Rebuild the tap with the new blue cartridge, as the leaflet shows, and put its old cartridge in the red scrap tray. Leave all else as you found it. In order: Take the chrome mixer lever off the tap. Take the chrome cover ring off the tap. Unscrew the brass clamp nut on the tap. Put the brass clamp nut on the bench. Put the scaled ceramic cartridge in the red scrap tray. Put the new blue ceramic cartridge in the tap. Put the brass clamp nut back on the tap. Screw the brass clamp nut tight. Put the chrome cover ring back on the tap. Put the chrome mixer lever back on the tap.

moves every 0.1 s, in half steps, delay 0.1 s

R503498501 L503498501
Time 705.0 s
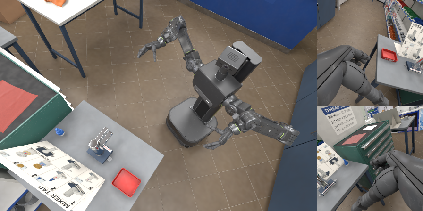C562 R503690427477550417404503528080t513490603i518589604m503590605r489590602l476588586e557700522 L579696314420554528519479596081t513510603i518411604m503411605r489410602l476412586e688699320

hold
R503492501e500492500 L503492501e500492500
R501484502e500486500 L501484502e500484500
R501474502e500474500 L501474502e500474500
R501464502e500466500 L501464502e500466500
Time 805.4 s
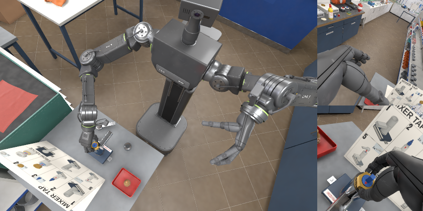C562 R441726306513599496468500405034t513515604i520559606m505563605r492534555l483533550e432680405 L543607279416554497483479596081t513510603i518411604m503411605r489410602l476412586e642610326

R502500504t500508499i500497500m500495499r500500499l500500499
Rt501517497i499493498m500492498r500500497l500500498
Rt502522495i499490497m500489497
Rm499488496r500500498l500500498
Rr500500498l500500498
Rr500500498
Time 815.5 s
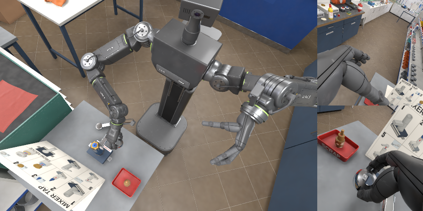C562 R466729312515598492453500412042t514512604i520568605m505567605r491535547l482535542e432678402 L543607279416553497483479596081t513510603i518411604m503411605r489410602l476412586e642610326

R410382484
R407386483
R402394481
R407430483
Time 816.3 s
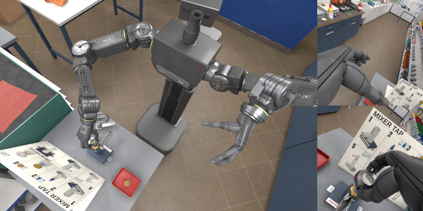C562 R441711307516598492453500412042t514512604i520568605m505567605r491536547l482535542e427667405 L543607279416554497483479596081t513510603i518411604m503411605r489410602l476412586e642610326

Re502504499
hold
R501504502
hold
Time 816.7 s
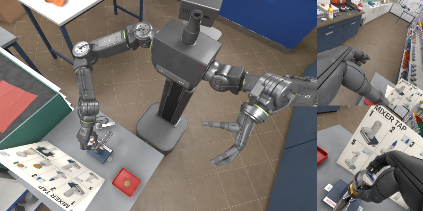C562 R441715307515598492453500412042t512512604i520568605m505567605r491536547l482535542e427667405 L543607280416554497483479596081t513510603i518411604m503411605r489410602l476412586e642610326

hold
hold
R502510504
R503522505
R503534505
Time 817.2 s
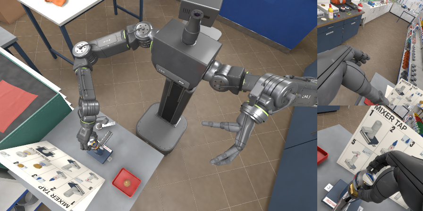C562 R441717307515599492453500412042t512512604i520568605m505567605r491536547l482535542e427668405 L543607279416554497483479596081t513510603i518411604m503411605r489410602l476412586e642610326

R502538504
R502536504
R501528502
R502518504
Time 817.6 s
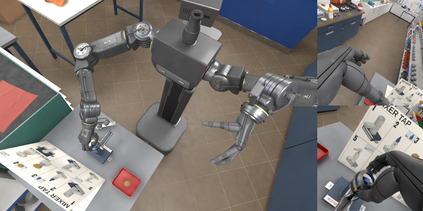C562 R441722307515599492453500412042t512512604i520568605m505567605r491536547l482535542e428670405 L543607279416554497483479596081t513510603i518411604m503411605r489410602l476412586e642610326

hold
hold
hold
hold
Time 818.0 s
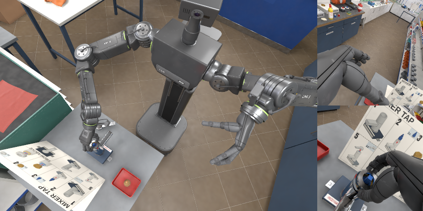C562 R441723307515598492453500412042t512512604i520567605m505567605r491536547l482535542e428671405 L543607279416554497483479596081t513510603i518411604m503411605r489410602l476412586e642610326

R501504502t505542483i497478495m500479493
R501508502t505545481i497476494m500477492
R501514502t505545480i498475494
R499514503
R499516503
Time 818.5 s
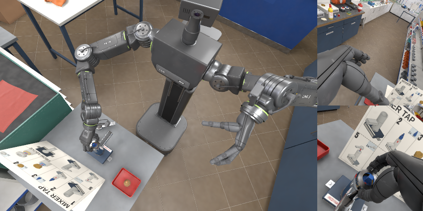C562 R441725307515599492453500412041t512513604i520567605m505567605r491536547l482535542e428672405 L543607279416554497483479596081t513510603i518411604m503411605r489410602l476412586e642610326

R501514502t506545480
R501518502
R501520502
R501524502
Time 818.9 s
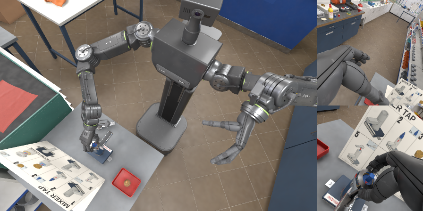C562 R441726307515598491453499412041t512513604i521567605m506567605r491536547l482535542e429672405 L544607280416553497483479596081t513510603i518411604m503411605r489410602l476412586e642610326

R501524502
R501524502
hold
hold
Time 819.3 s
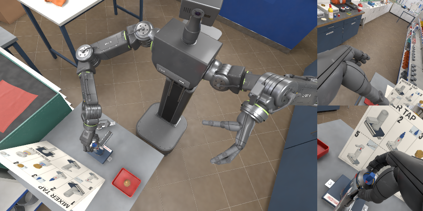C562 R441726307515598491453499412041t512513604i521567605m506566604r491536547l482535542e429673405 L544607280416553497483479596081t513510603i518411604m503411605r489410602l476412586e642610326

hold
R501512502
R501504502
R503496501
R503490501
R503490501
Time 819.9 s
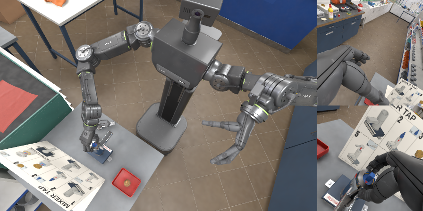C562 R441726307515599491453499412041t512512604i521567605m506566604r491536547l482535542e429673405 L543607280416554497483479596081t513510603i518411604m503411605r489410602l476412586e642610326

hold
hold
hold
hold
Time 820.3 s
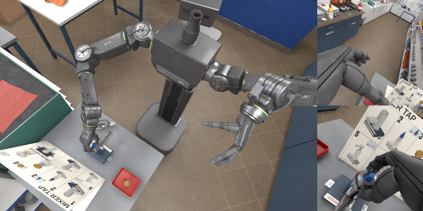C562 R441726307515599492453500412042t511512604i521567605m505566605r491536547l482535542e429672405 L543607279416554497483479596081t513510603i518411604m503411605r489410602l476412586e642610326

Rt504537488i498482497m499483495
Rt501513498i499494499m500494499
Rt500499500i500501500m501500500
Rt500499500i500501500m501501500
R502494504t501499500i500502500m500502500
Rt501499500i500502500m500502500
Rt501495499i500505500m500505500r500499501l500499501
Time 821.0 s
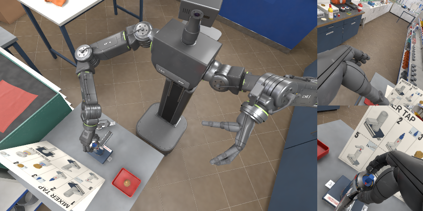C562 R441725307515598491453500412047t511509605i521569605m506569605r491536547l482535542e428672405 L543607280416554497483479596081t513510603i518411604m503411605r489410602l476412586e642610326

Rt501491499i500510500m500511500
Rt501494500i500508500m500509500r500498505l500499503
Rt501498501i499503500m499503500r500499504l501498504
R501496502i499498500m499498500l501499505
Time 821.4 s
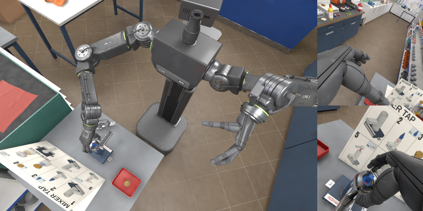C562 R441725307515598492453500412064t512502604i521578605m506579605r492534550l481534545e428672405 L543607279416554497483479596081t513510603i518411604m503411605r489410602l476412586e642610326

R501478502t500502500i500496500m500496500r500500502
R500454504i500497500m500497500
R498424510500498500500r500500502l500500502
R495408522499496498500e482454518
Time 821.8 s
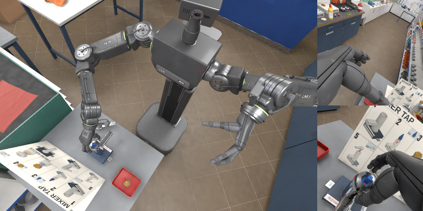C562 R441721307515599492453500412058t513504604i520575605m505575605r492534553l482533549e428670405 L543607279416554497483479596081t513510603i518411604m503411605r489410602l476412586e642610326

R489436554499494498500r500500502
R481480589499494498500
R475528614501492497500
R471558625r500500501
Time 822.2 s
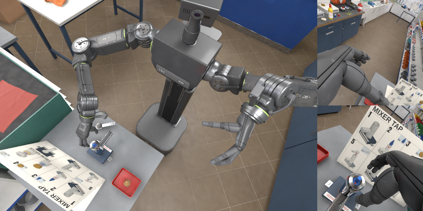C562 R439713317516598491456499410058t513504604i520575605m505575605r492534555l482533550e424665416 L543607279416553497483479596081t513510603i518411604m503411605r489410602l476412586e642610326

R471578625500494496500
R472590622500494496500
R475602610498492496500
R479612595
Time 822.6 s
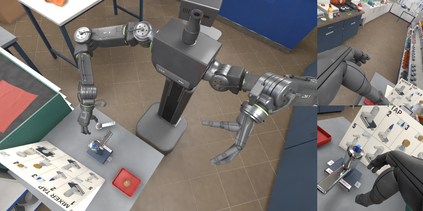C562 R435724334518598492458500409058t513504604i520575605m505575605r492534555l482533550e425665433 L543607280416554497483479596081t513510603i518411604m503411605r489410602l476412586e642610326

R486618571499494498500
R489614552
R495598531499496498500
R500578518500496500500
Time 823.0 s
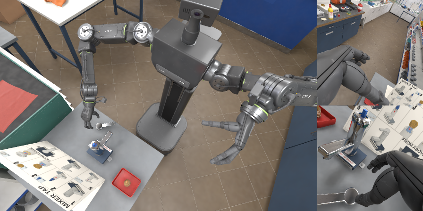C562 R432744345519598492461500408058t513504604i520575605m505575605r492534555l482533550e427669438 L543607280416554497483479596081t513510603i518411604m503411605r489410602l476412586e642610326

R501550511
hold
R502508504500500500500
hold
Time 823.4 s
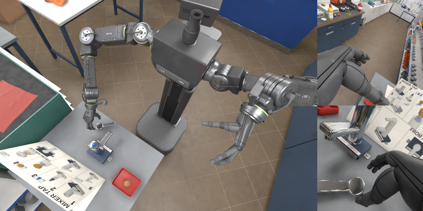C562 R432750346519598492462500407058t513504604i520575605m505575605r492534555l482533550e427672437 L543607280416554497483479596081t513510603i518411604m503411605r489410602l476412586e642610326

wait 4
R502498499
hold
hold
hold
R504514500
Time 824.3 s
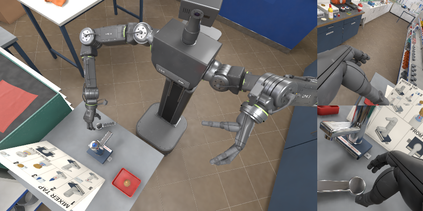C562 R432750346519598492462500407058t513504604i520575605m505575605r492534555l482533550e427672437 L543607280416554497483479596081t513510603i518411604m503411605r489410602l476412586e642610326

R506528499
R511542499e505522482
R511548499
R511544499
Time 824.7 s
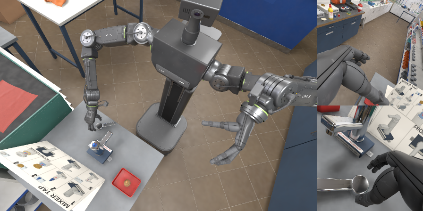C562 R433755345520598492462500407058t513504604i520575605m505575605r492534555l482533550e428675435 L543607280416554497483479596081t513510603i518411604m503411605r489410602l476412586e642610326

R509538500
hold
hold
R503504501
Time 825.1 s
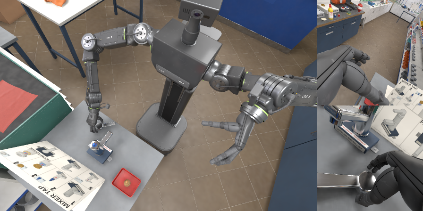C562 R434760345520598492462500407058t513504604i520575605m505575605r492534555l482533550e429677434 L543607280416554497483479596081t513510603i518411604m503411605r489410602l476412586e642610326

hold
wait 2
Rt500504500i500497500m500497500
Rt500506500i500495500m500495500
Rm500495500
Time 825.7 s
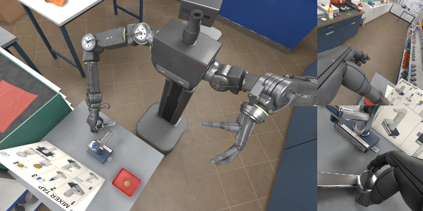C562 R434760345519598492462500407052t513507604i520572605m505572605r492534555l482533550e429678433 L543607280416554497483479596081t513510603i518411604m503411605r489410602l476412586e642610326

Rt500505500i500495500m500495500
Rt500505500i500495500m500495500
Ri500495500m500495500
Rt500504500i500495500m500495500
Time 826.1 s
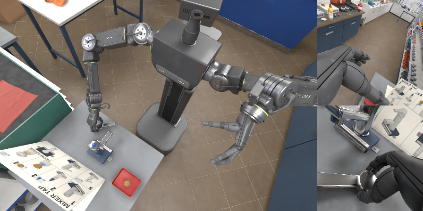C562 R434760345519598492462500407041t513512604i520566605m505566605r492534555l482533550e429678433 L543607280416554497483479596081t513510603i518411604m503411605r489410602l476412586e642610326

Rt500499500i500495500m500495500
Rt500506499i500498499m500498499
Rt501518497i499493499m500493498r500500498l500500498
Rt502530492i499489497m500489496l501500498
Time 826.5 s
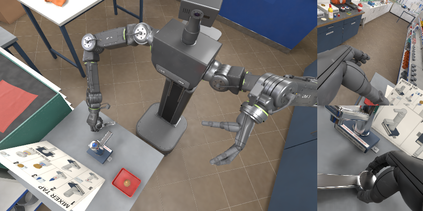C562 R434760345519598492462500407039t512512604i520564605m505564605r492534555l482533550e429678433 L543607280416554497483479596081t513510603i518411604m503411605r489410602l476412586e642610326

Rt503530492i499486497m500487496r500500498
Rt503530491i498484496m500485495r500500498l501500498
Rr500500498
Ri498484497r500500498l500500498
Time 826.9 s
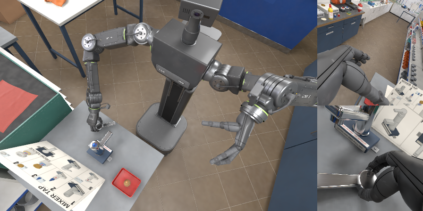C562 R434760345519598492462500407036t512515604i520564605m505564605r492534553l483533547e429678433 L543607280416554497483479596081t513510603i518411604m503411605r489410602l476412586e642610326

Rr500500498l500500498
hold
Rr500500498l500500498
hold
R501496502r500501498l500501498
R501482502
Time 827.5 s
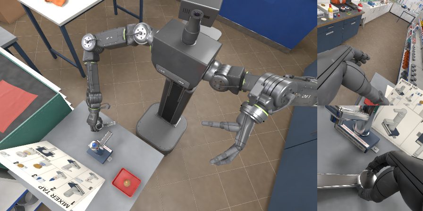C562 R434760345519598492462500407036t512515604i521564605m505564605r492534549l482534544e429678433 L543607280416554497483479596081t513510603i518411604m503411605r489410602l476412586e642610326

R500462500500498500500
R502434495500490500500
R503410488500482500500r500501499l500501499
R508388470500472500500
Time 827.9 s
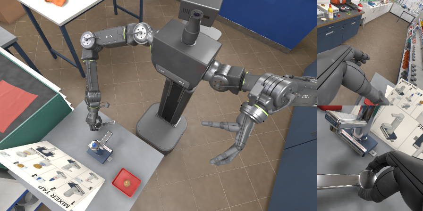C562 R434753344519598493466500406036t512515604i521563605m505564605r492535548l482534543e427673435 L543607280416554497483479596081t513510603i518411604m503411605r489410602l476412586e642610326

R510376451500468500500
R513372431500464500500
R516374419500464500500e483454442
R519374411499462498500
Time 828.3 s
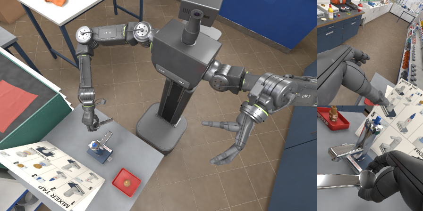C562 R436734335520598496482500402036t512515604i521563605m505564605r492536547l482535542e424665430 L543607280416554497483479596081t513510603i518411604m503411605r489410602l476412586e642610326

R520376408499462498500
R520376408499462498500
R520380408500462500500
R519394406500460500500
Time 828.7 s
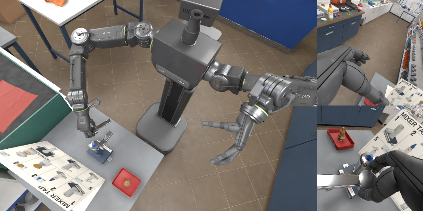C562 R438716321521598501502500400036t512515604i521563605m505564605r492536547l482535542e423660417 L543607280416554497483479596081t513510603i518411604m503411605r489410602l476412586e642610326

R519418411500456500500
R517466425499454498500
R512514443497456499500
R510544466497464499500
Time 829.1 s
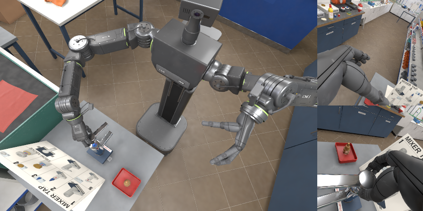C562 R440708308520598506526501403036t512515604i521563605m505564605r492536547l482535542e426660402 L543607279416554496483479596081t513510603i518411604m503411605r489410602l476412586e642610326

R506552484498476501500t504530491
R503538496498486501500
hold
R501508502
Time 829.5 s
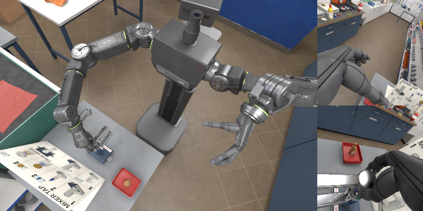C562 R441714306519598507536500407036t513515604i521563605m505564605r492536547l482535542e428664398 L543607279416554497483479596081t513510603i518411604m503411605r489410602l476412586e642610326

hold
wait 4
R500498504
hold
hold
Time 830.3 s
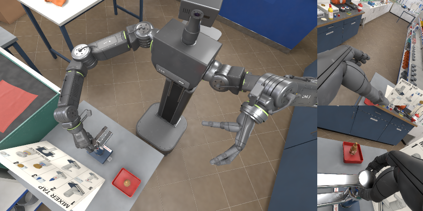C562 R441715306519598507536500407036t513515604i521563605m505564605r492536547l482535542e428665398 L543607279416554497483479596081t513510603i518411604m503411605r489410602l476412586e642610326

hold
R500504504502500499500
R500512504
R500516504
R500516504
R501510502
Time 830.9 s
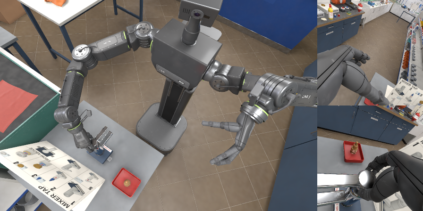C562 R441717307520598508536500407036t513515604i521563605m505564605r492536547l482535542e429666397 L543607279416554497483479596081t513510603i518411604m503411605r489410602l476412586e642610326

R501506502
hold
hold
hold
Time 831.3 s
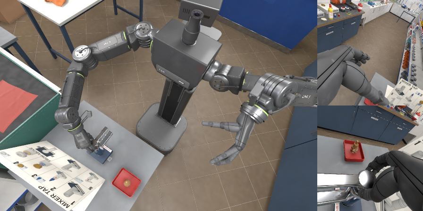C562 R441718306520598508536500407036t513515604i521563605m505564605r492536547l482535542e429666397 L543607279416554497483479596081t513510603i518411604m503411605r489410602l476412586e642610326

R502502504t504535487i497481495m499483495
R502508504t505543481i497476493m499479493
R502512504t505544479i497476492m499478492
R501514502t505545478i497473491m500476491e502500495
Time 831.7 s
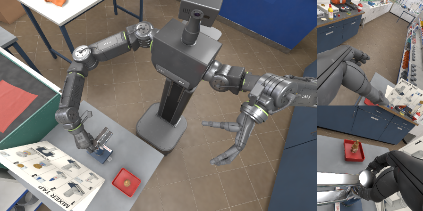C562 R441719307520598508536500407035t513515604i520563605m504563605r492536547l482535542e429667397 L543607279416554497483479596081t513510603i518411604m503411605r489410602l476412586e642610326

R501514502
R501514502
R502516504
R502520504
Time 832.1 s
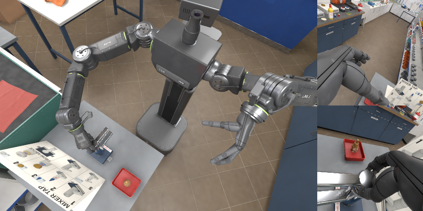C562 R441720306520598507536500407035t514515604i521563605m505563605r492536547l482535542e429666397 L543607280416553497483479596081t513510603i518411604m503411605r489410602l476412586e642610326

R502522504
R502524504
Ri496475492m499476490
R502522504
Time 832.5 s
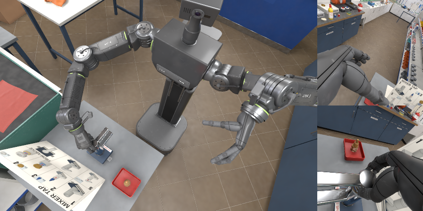C562 R441721306520598507536500407035t514515604i521563605m505563605r492536547l482535542e429667397 L544607280416553497483479596081t513510603i518411604m503411605r489410602l476412586e642610326

hold
R499520503
R499514503
R499506503
R499498503
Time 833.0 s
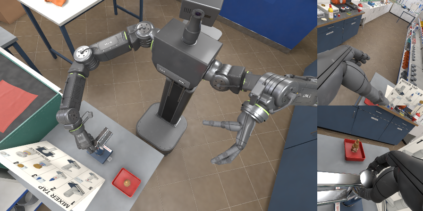C562 R441721307520598507536500407035t513515604i519563605m503562605r492536547l482535542e429667396 L544607280416553497483479596081t513510603i518411604m503411605r489410602l476412586e642610326

R499490503
hold
hold
hold
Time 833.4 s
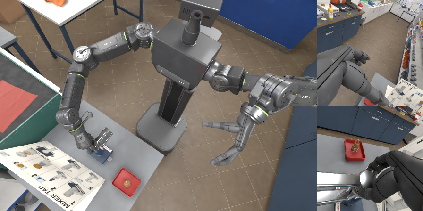C562 R441720307520598508537500407035t513515604i519563605m503562605r492536547l482535542e429666397 L543607279416554497483479596081t513510603i518411604m503411605r489410602l476412586e642610326

hold
Rt502526493i499487497m501487496
Rt501500500i500499500m500499500
Rt500499500i500501500m500501500
